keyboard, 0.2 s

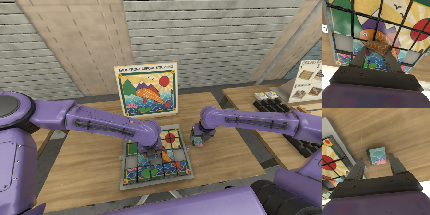R 205 562 266, -1 100 0, 100 1 -1, 70. L -48 542 184, 0 100 0, 98 0 19, 55. Base. Camera 606, 0 75 66, 100 0 0

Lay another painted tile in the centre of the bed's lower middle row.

R> f4 s1 L> d7 f5 s5 e1 x9
